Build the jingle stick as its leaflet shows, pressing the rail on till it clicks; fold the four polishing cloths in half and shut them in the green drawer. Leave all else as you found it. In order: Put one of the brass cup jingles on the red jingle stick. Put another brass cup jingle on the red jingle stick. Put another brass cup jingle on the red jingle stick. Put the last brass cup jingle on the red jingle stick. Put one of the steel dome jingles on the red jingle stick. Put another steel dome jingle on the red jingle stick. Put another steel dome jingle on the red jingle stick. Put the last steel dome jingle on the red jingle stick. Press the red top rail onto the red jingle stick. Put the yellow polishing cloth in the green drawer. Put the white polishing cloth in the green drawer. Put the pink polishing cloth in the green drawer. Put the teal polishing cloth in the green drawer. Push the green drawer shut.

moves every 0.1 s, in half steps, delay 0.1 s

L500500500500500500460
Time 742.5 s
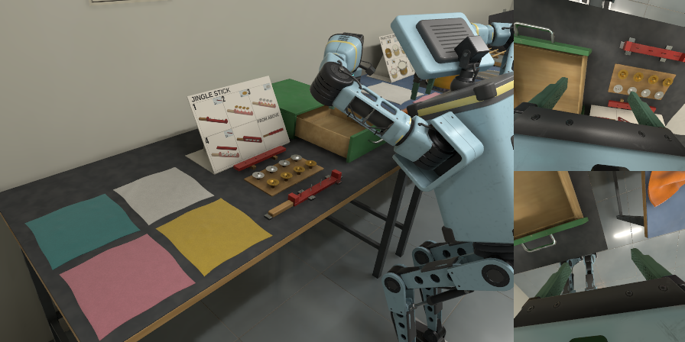C530 R679630640499600500577501564110e754564630 L584623588500600500424500435110e556581517

L496502497500502500460
L489506492500508500460
L480510483500514500470
L471516476500520500500
L462520469500526500500
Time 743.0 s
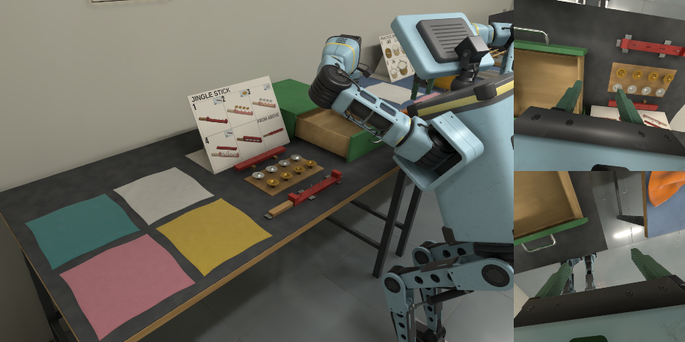C530 R679630640499600500577501564110e754564630 L581625585500600500419500441060e555582515

L454522464500530500500
L453524461500534500500
L453524461500534500500e484522454
L455526462500532500500
L455524462500532500500
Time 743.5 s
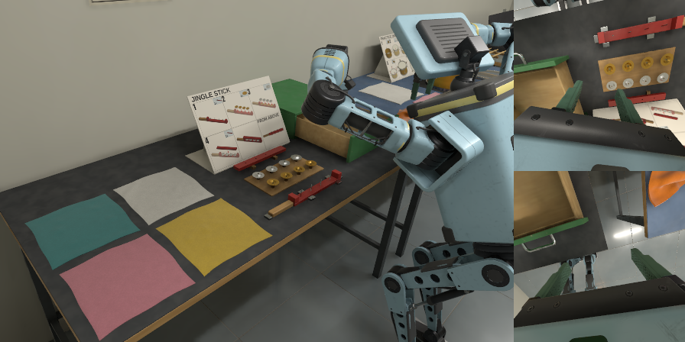C530 R679630640499600500577501564110e754564630 L568631575500600500405500468060e549590503

L453524461500532502500
L452524463500532502500
L452524463500534500500
L453526461500534500500
L455524462500532500500e500514458
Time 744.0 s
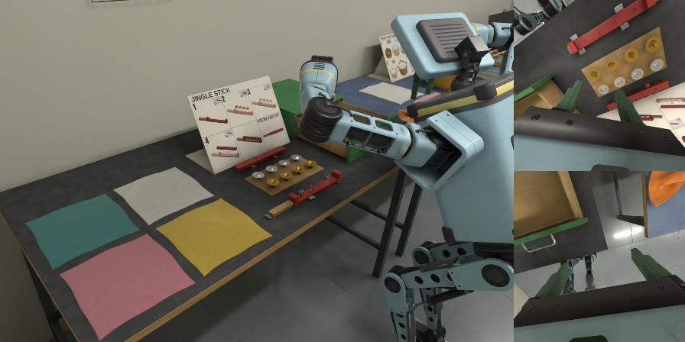C530 R679630640499600500577501564110e754564630 L554639564500600500400500503060e546599488

L455524462500532502500
L453524461500532502500
L453526461498534500500
L453524461500534500500
L453524461500532500500
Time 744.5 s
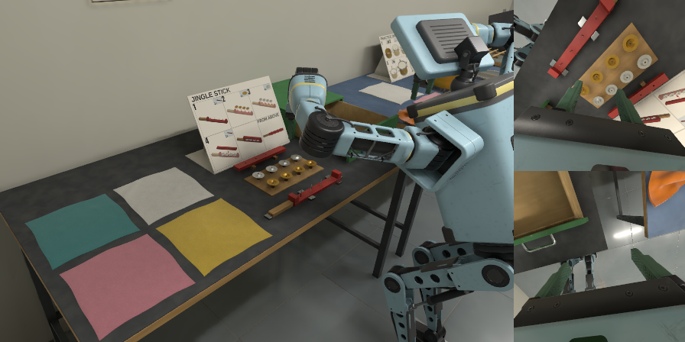C530 R679630640499600500577501564110e754565630 L543645554500600500405500531060e546603479

L453524461500532500500
L452524463500534502500
L452524463500534502500
L455524462500532500500
L458522464500528500500e507506475
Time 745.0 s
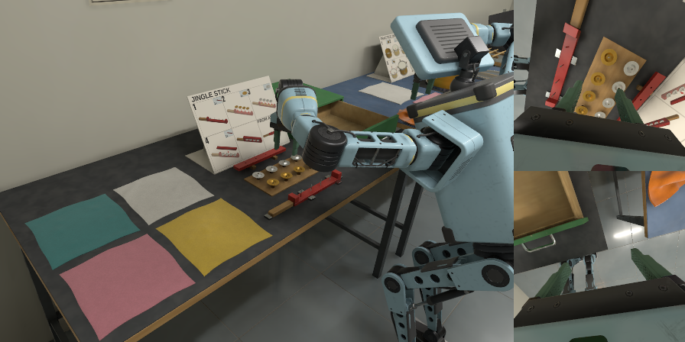C530 R679630640499600500577501564110e754565630 L529652544500600500419500559060e547608470

L465518471500524500500
L474512480500518502500
L481510487500514502500
L489506492
L497502496500502500500
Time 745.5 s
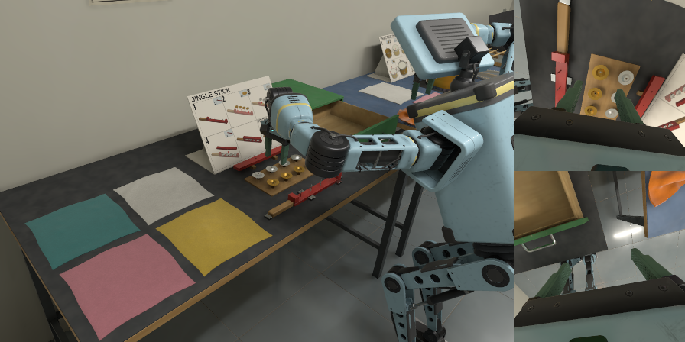C530 R679630640499600500577501564110e754565630 L522656538500600500431500573060e548610466

hold
hold
L500502500500500500497
L500508500
L500516500
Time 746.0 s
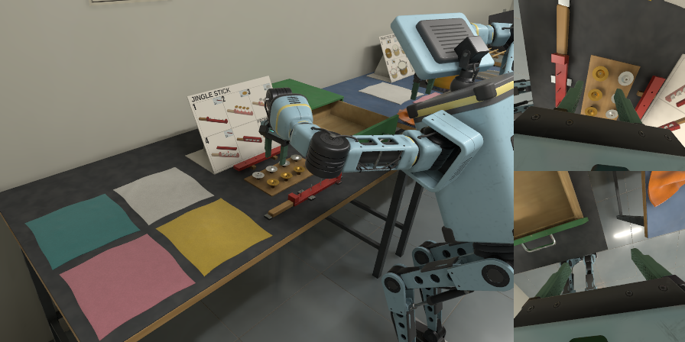C530 R679630640499600500577500564110e754565630 L522656537500600500432500573057e549610465

L500528502
L500538502
L498548502
L498552502
L500554502
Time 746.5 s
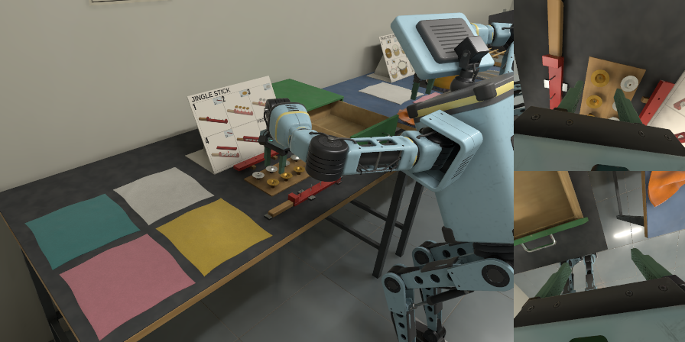C530 R679630640499600500577500564110e754565630 L521667538500600500432500573057e548613465

L500554502
L498546502
L498536500
L500526500
L500516500e497496506
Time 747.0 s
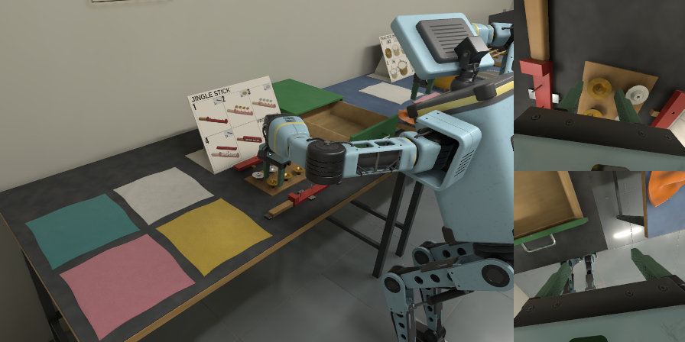C530 R679630640499600500577500564110e754565630 L521679538500600500432500573057e548616466

L500508500
hold
hold
L500500500500500500495
hold
L500500500500500500495
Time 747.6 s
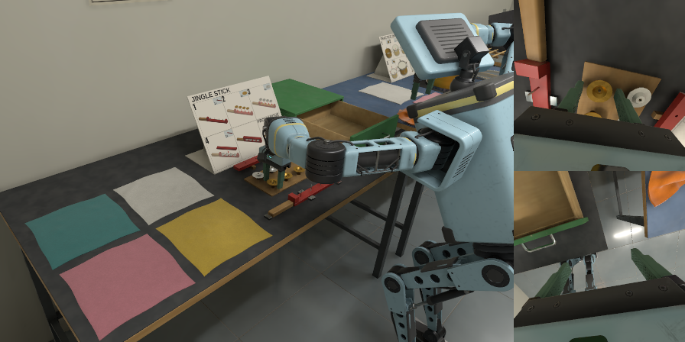C530 R679630640499600500577500564110e754565630 L521680538500600500432500573052e548615466

hold
L500500500500500500495
hold
L500500500500500500495
hold
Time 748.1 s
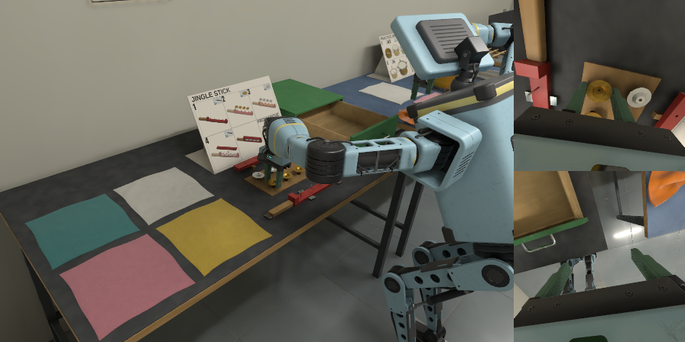C530 R679630640499600500577500564110e754565630 L521680538500600500432500573042e548615466

hold
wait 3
L500490500
L500478500
L500462500
L504450497
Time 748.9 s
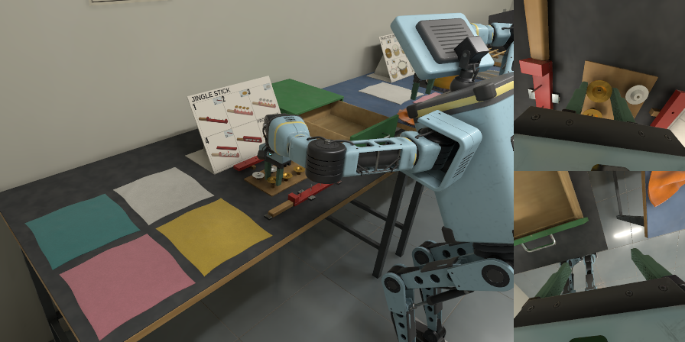C530 R679630640499600500577500564110e754565630 L521675538500600500432500573042e548615466

L520448486
L535454476
L549468468
L555480463498500498500
L558486461
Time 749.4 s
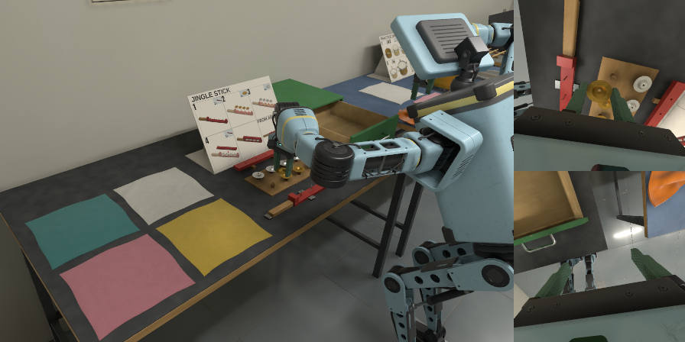C530 R679630640499600500577501564110e754565630 L531665531500600500432500573042e552614457

L557486463
L549488468
L540490473
L529492482
L518494488
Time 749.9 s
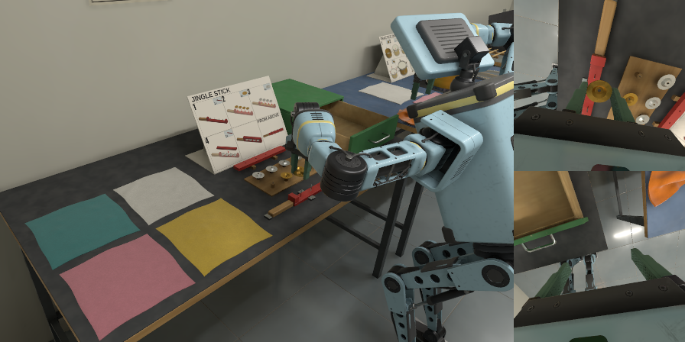C530 R679630640499600500577501564110e754565630 L543662523500600500432500573042e556615449

hold
hold
hold
L500510500
L500520500
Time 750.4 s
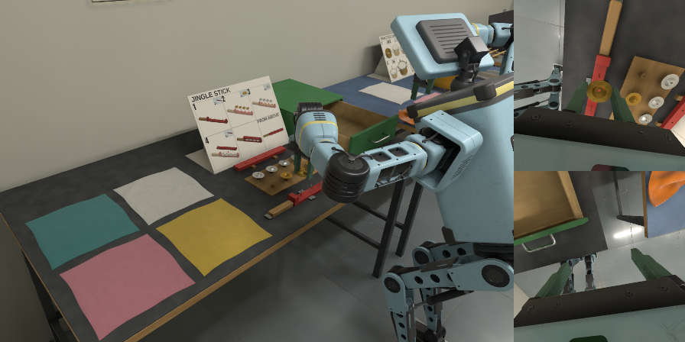C530 R679630640499600500577501564110e754565630 L544662522501600500432501573042e557616447

L500534498
L500544498500498502500
L500546500
L500540500
L498530500
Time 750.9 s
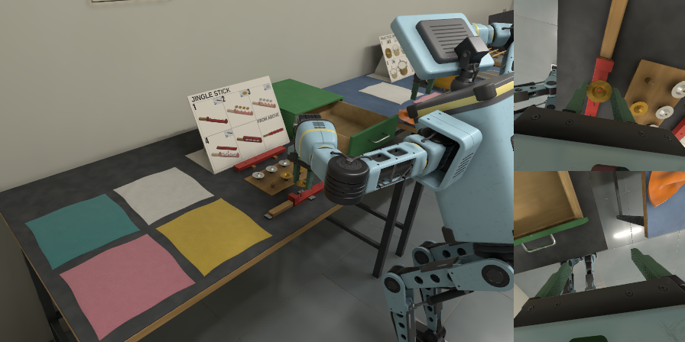C530 R679630640499600500577500564110e754565630 L544672522500600499431500572042e557617446

L500520500
L500510500
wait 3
L500500500
L500502500
L500504500
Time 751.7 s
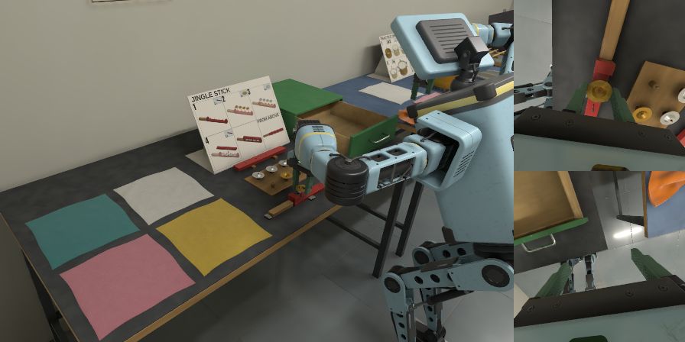C530 R679630640499600500577500564110e754565630 L544676522500600499431500573042e558618446

L500506500
L500508500
L500508500
L500508500
L500508500502502500500
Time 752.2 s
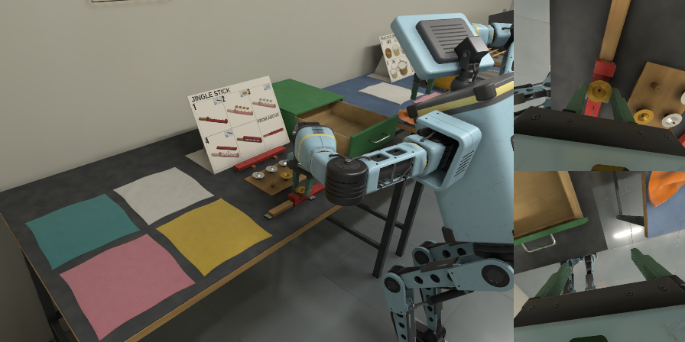C530 R679630640499600500577500564110e754565630 L544677522500600499431500572042e557618446

L500508500
L500508500500500500500
L500510500
L500510500
L500508500
